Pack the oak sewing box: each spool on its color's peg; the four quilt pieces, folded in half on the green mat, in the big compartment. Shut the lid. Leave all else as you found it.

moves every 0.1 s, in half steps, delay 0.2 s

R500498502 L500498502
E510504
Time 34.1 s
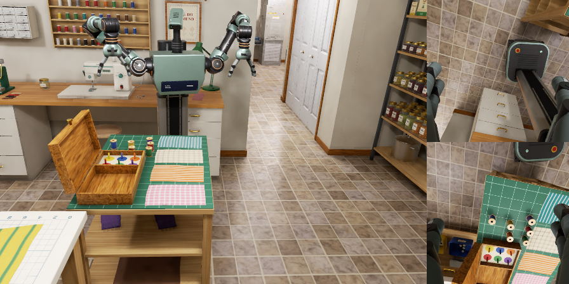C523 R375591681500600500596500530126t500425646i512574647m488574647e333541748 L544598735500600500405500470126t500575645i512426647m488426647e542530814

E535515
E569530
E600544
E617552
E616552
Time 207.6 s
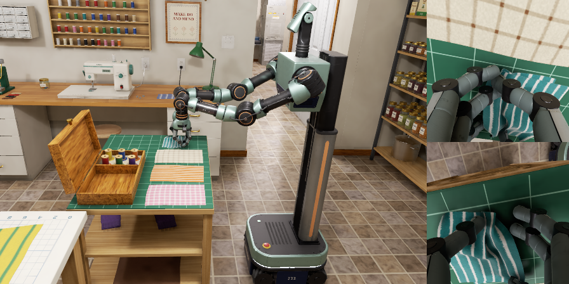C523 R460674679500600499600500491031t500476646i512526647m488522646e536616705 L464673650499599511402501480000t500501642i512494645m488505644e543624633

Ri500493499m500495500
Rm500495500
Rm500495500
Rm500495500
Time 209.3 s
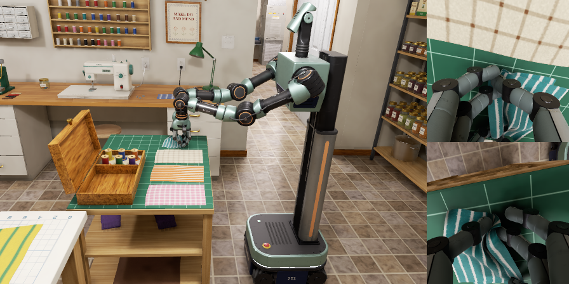C523 R459675679500600498600500492002t500487642i512513643m488499644e536616705 L464673650499599511402501480000t500501642i512494645m488505644e543624633

Rt500513495
Ri500498500m500486493
Rt500514494i500498500m500485493
R504498500 L500494500498500500500
R504494500498498500500i500497500 L498490500498500502500
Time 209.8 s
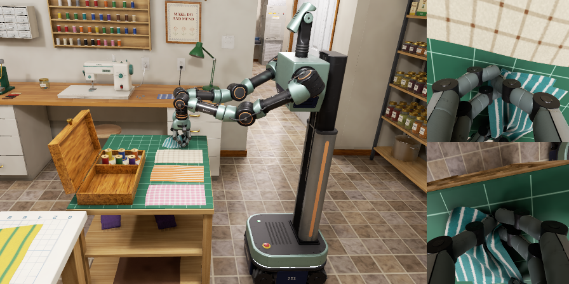C523 R460675679499600498600500492000t500489642i512505641m488500645e536616705 L464673650499599511402501480000t500501642i512494645m488505644e543624633

R500484500496498502500t500515493 L494482502498498504500
R496474500494498506500m500484492 L490476503496498506500
R492464500492496508500t500515493i500497499 L486468503494498508500
R492464500492496508500 L484466503496498508500
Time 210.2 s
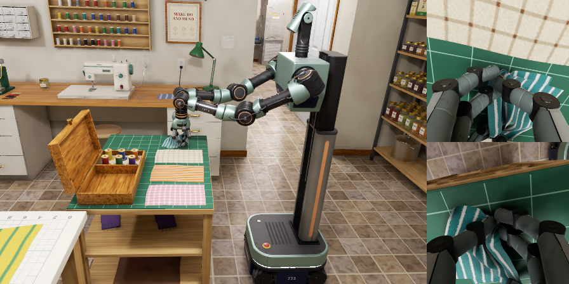C523 R459674679499600497600500492000t500490643i512504642m488500646e536617705 L463671650498600510402500480000t500501642i512494645m488505644e543623633

R486464499494498508500i500496499 L480466501499500510500
R482466499495500510500t500516492 L478468501501502512500
R478466501495500512500 L476470499503502514500
R478468501495500514500i500496498 L476468499503502514500
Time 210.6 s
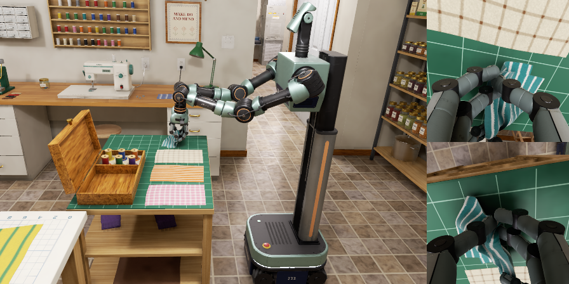C523 R457667678494599491600505494000t500490643i512504642m488500646e536618706 L458665650492599507402494479000t500501642i512494645m488505644e541620634

R478468501495500514500 L478468499503502512500
R476468501495500514500 L478468501503502512500
R476468501495500512500 L476470501503500512500
R478468501495500512500 L476470501503500514500
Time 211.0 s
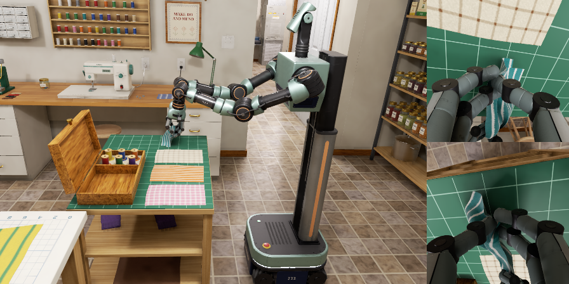C523 R451660678485598488599514494000t500490643i512504642m488500646e536617706 L453659650483598509403485480000t500501642i512494645m488505644e540618633

R478468501495500514500 L476468499503502514500
R478470501495500514500 L478468499503502512500
R478470501495500512500 L478468499503502512500
R478470501495500512500 L478470501503502512500
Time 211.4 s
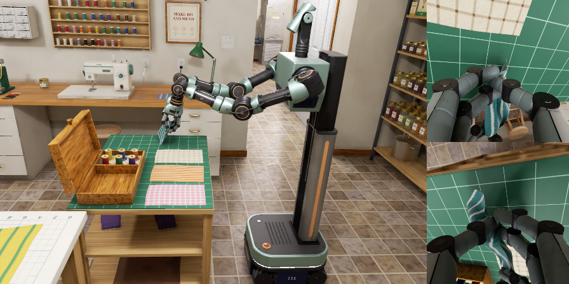C523 R445654678476596485597523493000t500490643i512504642m488500646e535615707 L447653650474596512405476480000t500501642i512494645m488505644e539616633

R480472501495500512500 L480474501501502512500
R482474501495500512500 L482476499501502512500
R488482501 L490482499
R496488500498500504500 L494488500502500504500
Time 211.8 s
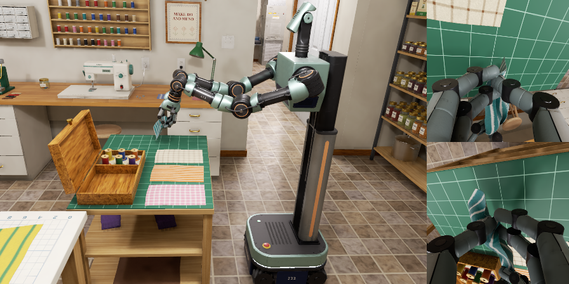C523 R440648678468593482595531492000t500490643i512504642m488500646e533614708 L441647650466593514407469481000t500500642i512494645m488505644e538614632

R500494500 L498494500
hold
hold
hold
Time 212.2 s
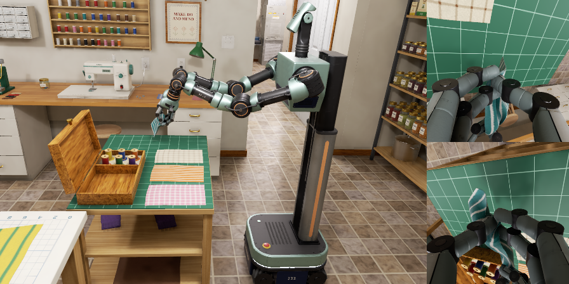C523 R437645678465591480594534492000t500490643i512504642m488500646e533613708 L439644650463592515408465481000t500500642i512493645m488505644e537613631

R504500500 L506502500
R508506500502502498500 L508508500498500498500
R512516501502502494500 L512518501498500496500
R514526501504502492500 L514526501498498494500
R518532501504502492500 L518534501497498490500
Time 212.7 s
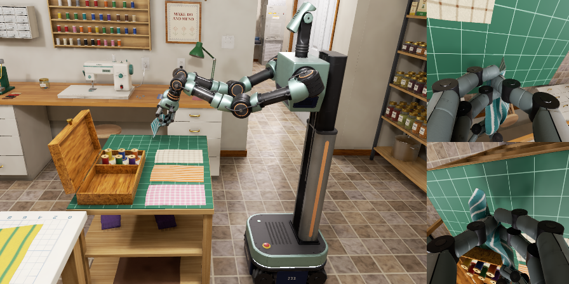C523 R438646678465592481594534492000t500490643i512504642m488500646e533613708 L439645650463592515408466482000t500500642i512493645m488505644e537613632

R524534501505502490500 L520536501497498490500
R528534502505500488500 L526534501497498488500
R530530502507500486500 L530532502497498488500
R534528502507500486500 L532530502495500488500
